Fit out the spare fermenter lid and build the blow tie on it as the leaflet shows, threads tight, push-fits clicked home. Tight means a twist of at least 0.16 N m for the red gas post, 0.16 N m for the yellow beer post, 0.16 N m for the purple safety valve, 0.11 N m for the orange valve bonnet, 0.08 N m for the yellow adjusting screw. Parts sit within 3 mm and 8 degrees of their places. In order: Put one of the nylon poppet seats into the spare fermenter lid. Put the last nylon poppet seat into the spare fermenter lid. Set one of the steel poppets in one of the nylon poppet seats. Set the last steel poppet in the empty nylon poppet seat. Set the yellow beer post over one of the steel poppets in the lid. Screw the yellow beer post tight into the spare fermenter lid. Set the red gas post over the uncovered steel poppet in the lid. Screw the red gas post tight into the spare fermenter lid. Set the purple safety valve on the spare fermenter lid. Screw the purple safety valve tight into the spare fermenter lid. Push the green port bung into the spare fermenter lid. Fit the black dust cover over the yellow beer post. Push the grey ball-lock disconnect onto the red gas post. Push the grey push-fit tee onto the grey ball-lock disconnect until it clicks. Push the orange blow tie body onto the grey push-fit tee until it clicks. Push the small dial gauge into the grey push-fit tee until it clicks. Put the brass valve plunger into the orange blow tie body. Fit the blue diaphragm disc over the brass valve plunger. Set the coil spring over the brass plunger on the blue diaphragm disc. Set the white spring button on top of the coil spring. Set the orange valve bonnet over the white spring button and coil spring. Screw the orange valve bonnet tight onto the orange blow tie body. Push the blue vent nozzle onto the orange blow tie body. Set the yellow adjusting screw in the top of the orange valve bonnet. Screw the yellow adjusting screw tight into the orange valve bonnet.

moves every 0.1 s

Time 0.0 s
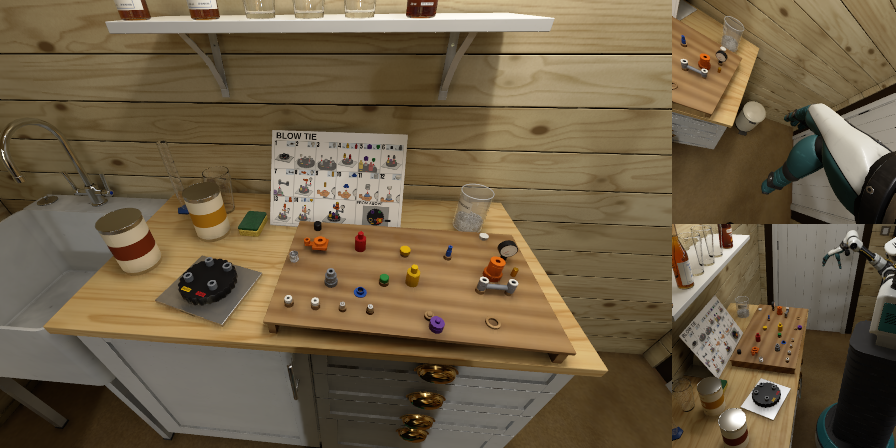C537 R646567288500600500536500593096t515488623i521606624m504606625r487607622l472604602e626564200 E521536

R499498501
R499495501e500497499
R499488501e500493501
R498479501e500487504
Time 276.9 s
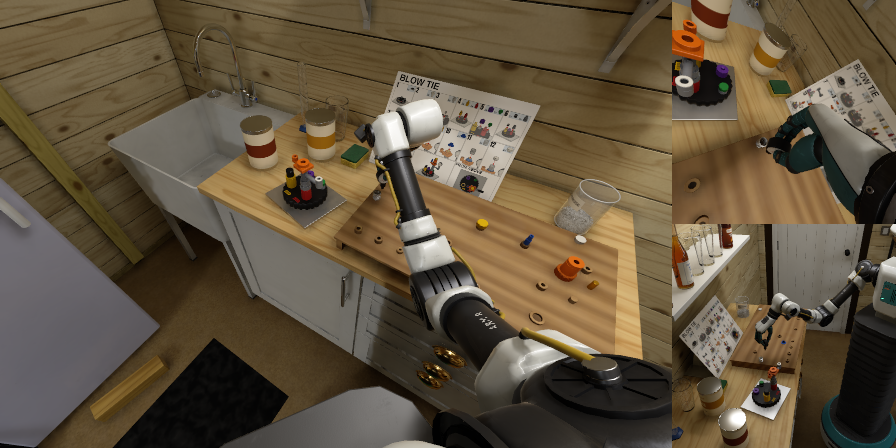C548 R534619402500600500488500599013t515533624i524560626m506561625r490542556l478542551e547610309 E479548

B497505544
B498504534
B499503522
B499502511
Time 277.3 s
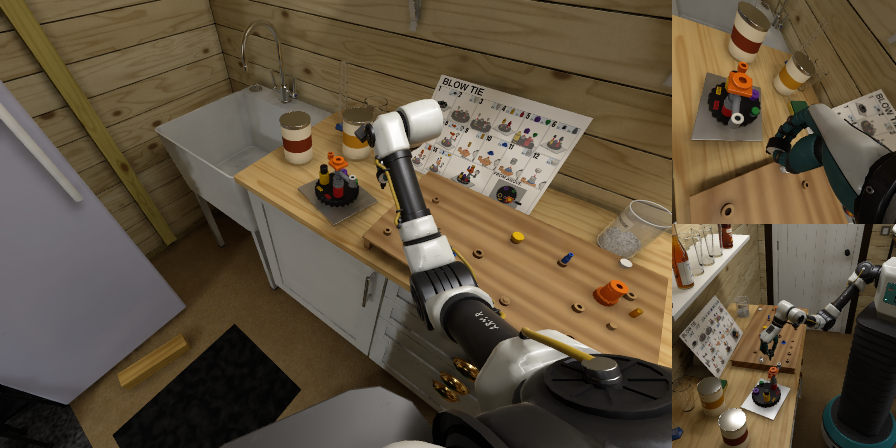C548 R534619402500600500488500599013t515533624i524560626m506561625r490543556l478542551e547610309 E479548

hold
hold
hold
hold
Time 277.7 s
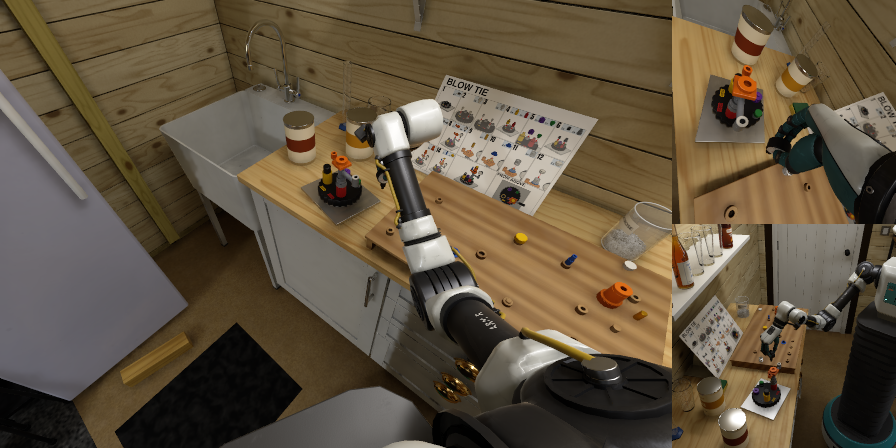C548 R534619402500600500488500599013t515533624i524560626m506561625r490543556l478542551e547610309 E479548

hold
hold
hold
R497495498500504500500
R495493498500508500500
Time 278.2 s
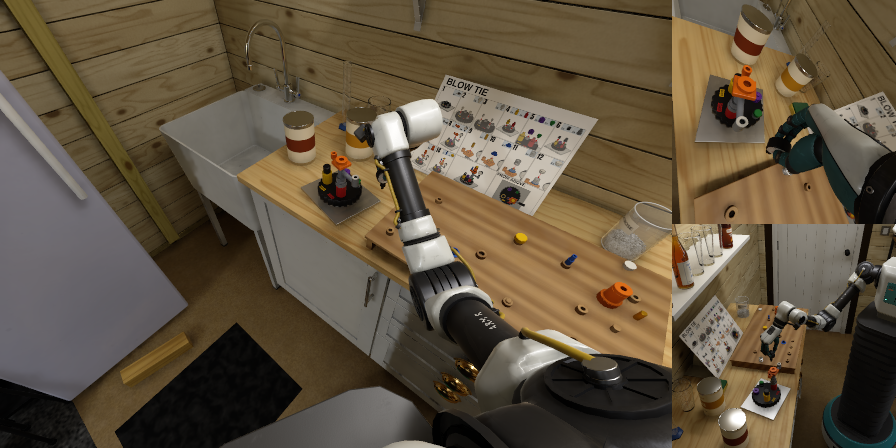C548 R534619402500600500489500599013t515533624i524560626m506561625r490543556l478542551e546610309 E479548

R493490498500513500500
R491488498500516500500
R490487498500518500500
R489487499500519500500
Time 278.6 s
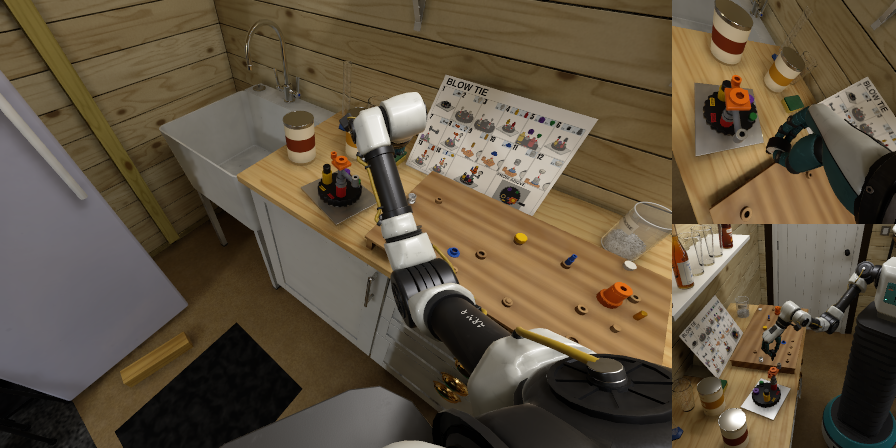C548 R531615401499600500511500599013t515533624i524560626m506561625r490543556l478542551e537609310 E479548

R489488498500519499500
R489487498500519499500
R490487498499518500500
R490486498500518500500
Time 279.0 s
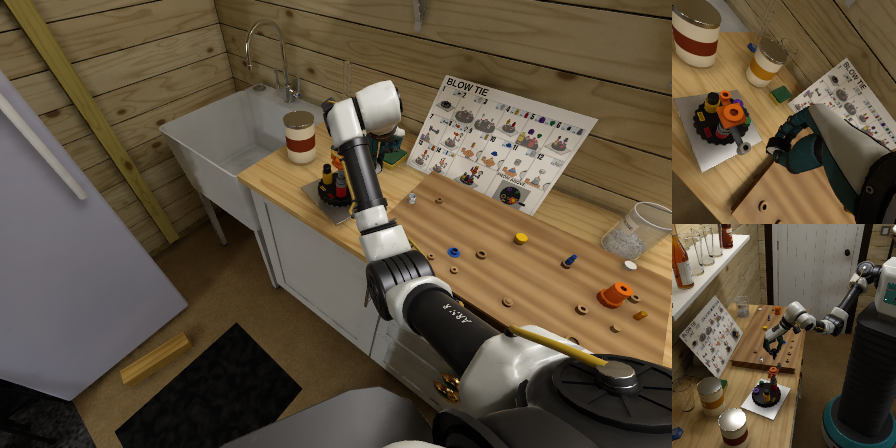C548 R527611401499600500537501593013t515533624i524560626m506561625r490543556l478542551e527605312 E479548

R490487498500518500500
R490488498500519500500
R490487498500519500500
R490487498500518499500
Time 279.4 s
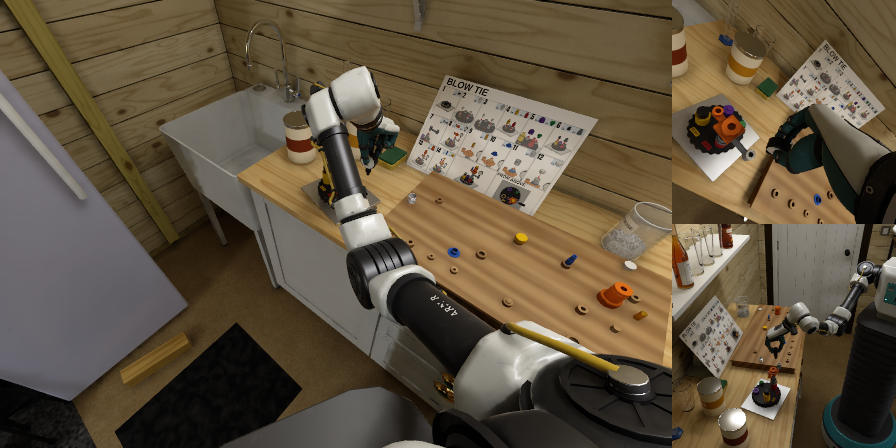C548 R523606401499600500560501580013t515533624i524560626m506561625r490543556l478542551e520600314 E479548

R490487498499518499500
R490488498499518500500
R492490498500519500500
R495494498500518500500
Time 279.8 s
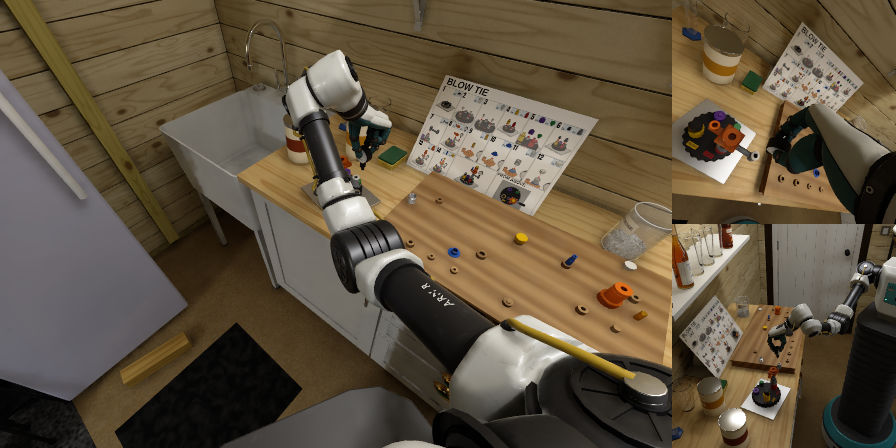C548 R519602401499600499579501561013t515533624i524560626m506561625r490543556l478542551e514592317 E479548

R495499498500512500500
R494503499
R495503498
hold
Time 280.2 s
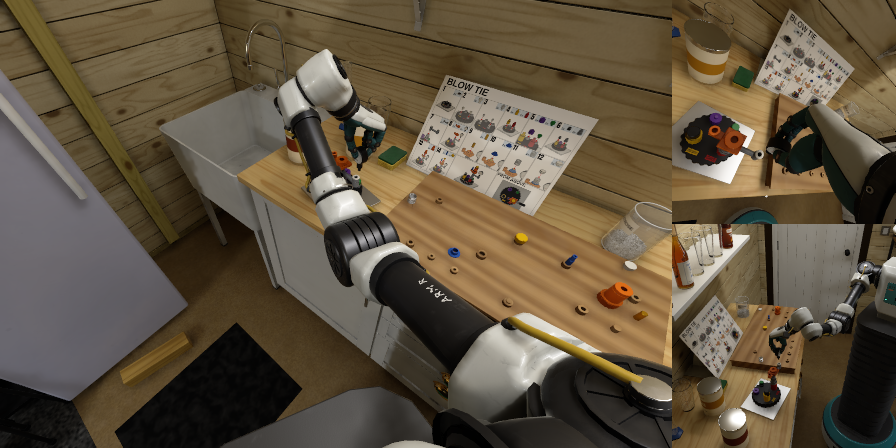C548 R517603401499600499585501552013t515533624i524560626m506561625r490543556l478542551e512590317 E479548

hold
hold
R499498499
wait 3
R497503499
R495508499501499501500
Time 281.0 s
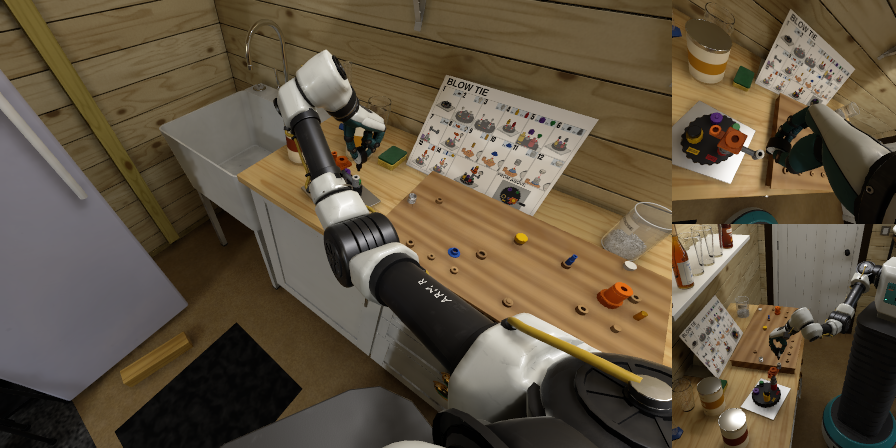C548 R517604401499600499585501552013t515533624i524560626m506561625r490543556l478542551e512590317 E479548

R495510499
R497508499
R499505499
hold
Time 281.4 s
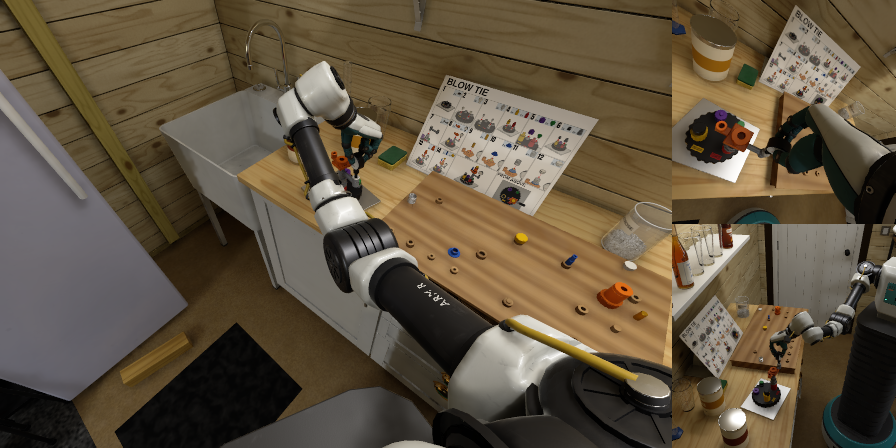C548 R516608401498600500585502553013t515533624i524560626m506561625r490543556l478542551e512592316 E479548

R500500498
R499501498
R499501498
R499501499
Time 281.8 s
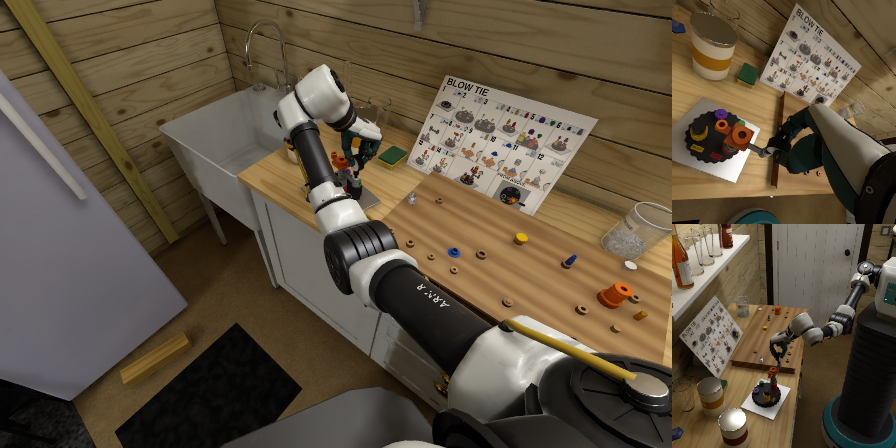C548 R516609401498600500585501553013t515533624i524560626m506561625r490543556l478542551e512592316 E479548

hold
hold
hold
R500501498500499500500
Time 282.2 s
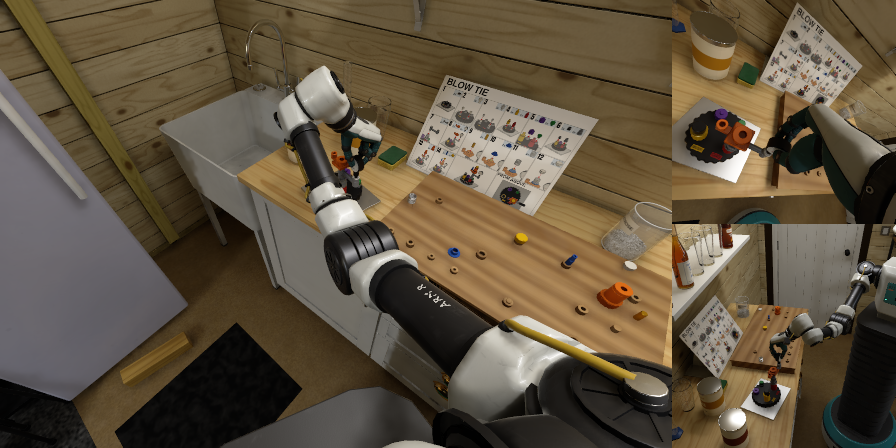C548 R516610401498600500585502553013t515533624i524560626m506561625r490543556l478542551e512592316 E479548

R500504498t501513496i499492497m500493497
Rt500504499i500497499m500498499
Rt500499500i500501500m500501500
Rt500497500i500504500m500504500
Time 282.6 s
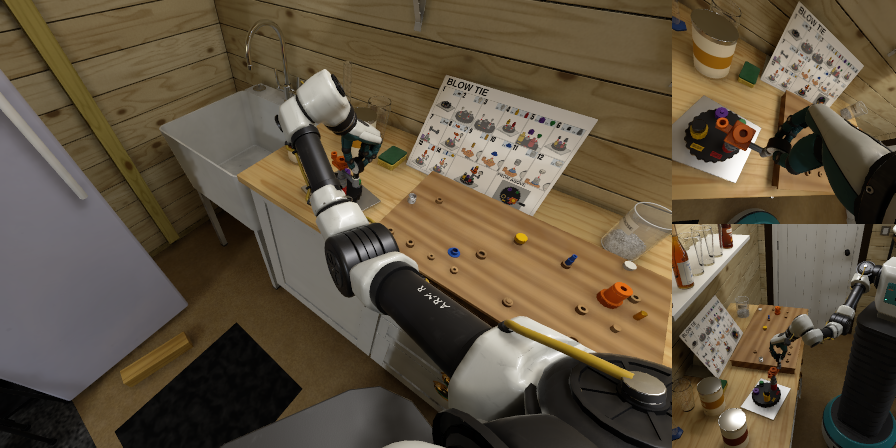C548 R516611401498600500584502554016t515531625i524561626m506562625r490543556l478542551e512593316 E479548

Rt500496500i500506500m500505500
Rt500494500i499507500m500507500r500498503l500498504
Rt500496500m500503500r500497504l500499503
Ri500502500r500498506l501498505
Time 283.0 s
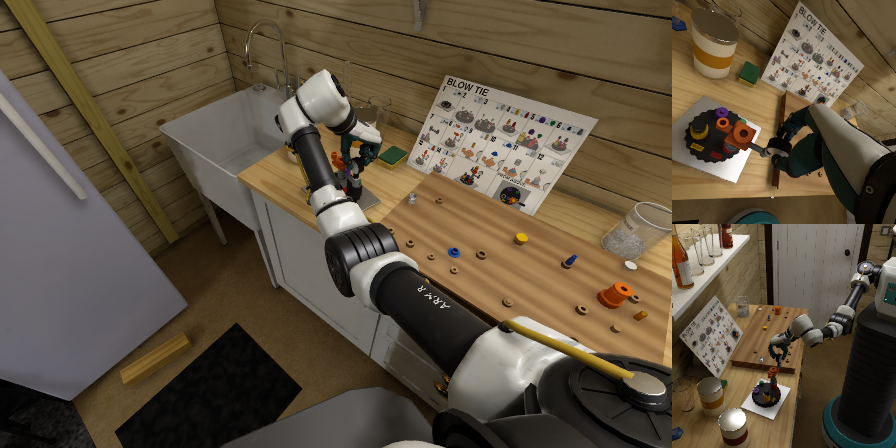C548 R516611401498600500584502554028t515525625i524568626m506568625r490541560l478540554e512593315 E479548

Rl501500503
Rl500500503
Rt501500500r500500502l500500502
Rr500500502
R499497498r500500502l500500501
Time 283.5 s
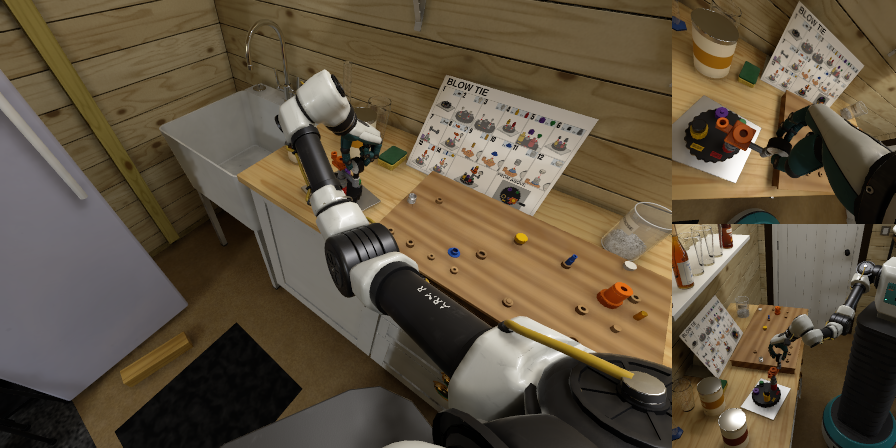C548 R516611401498600500584502554028t515525625i524568626m506568625r490540564l478540558e512593315 E479548

R498490498500500499500r500500502l501500501
R498482498t500506500i500494500m500495500l501499501
R498478497
R498479497501500499500t500505500i499494500m500495500
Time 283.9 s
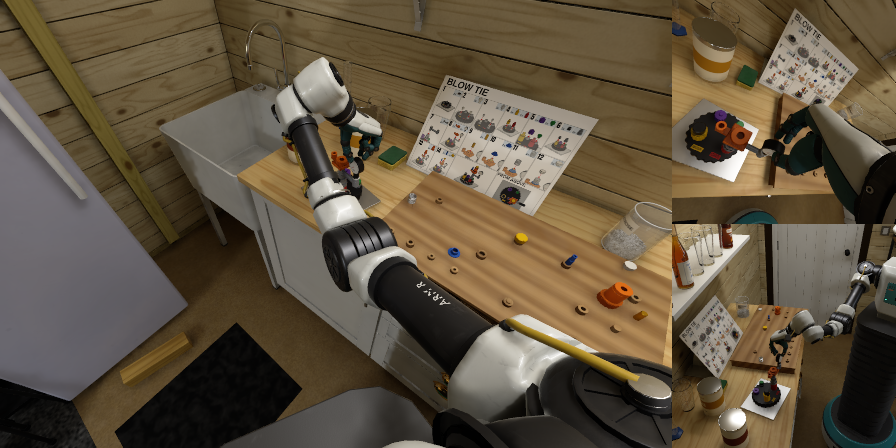C548 R515605401499600500584501554018t515530625i524563626m506564625r490540566l479539559e511591316 E479548

R499487498m500499500
Rt500507498i499495499m500497499r500500499l500500499
Rt500503499i500497499m500499500r499500500l500501500
Rt500508498i500495499m500496499r500500498l500501499
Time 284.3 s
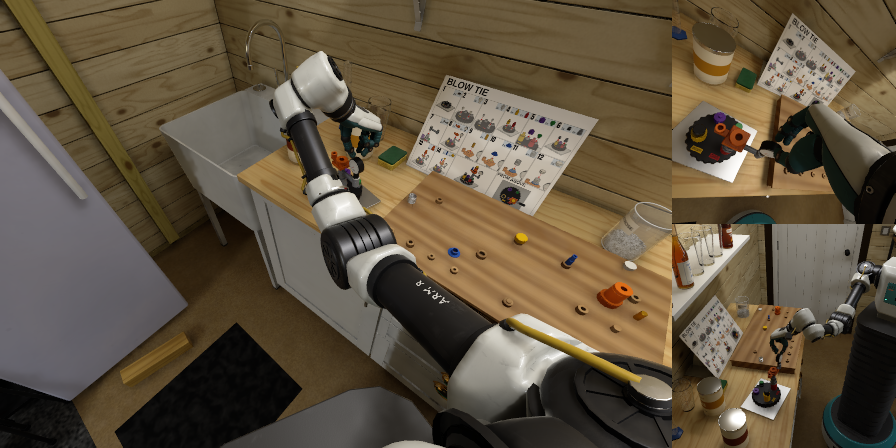C548 R515603401500600500584500554010t516535623i523558625m506561625r490540565l479539559e511590317 E479548

Rt500501500i501500500m500499500r500500501l500500501
R499497498t500506498i500498499m500497499r500500499l500500499
Rt499496502i500503501m500501501r500500501l500500501
Ri500503501
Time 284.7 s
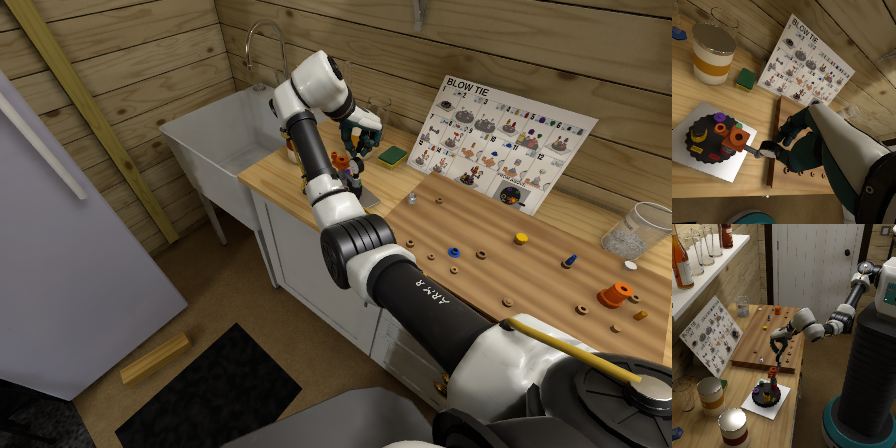C548 R515603401500600500584500554007t515537624i524558625m506560625r490540565l478539559e511590317 E479548

hold
R499500498t500505500i500495500m500495500
R499502498
R499502498t500507500i500494500m500495500
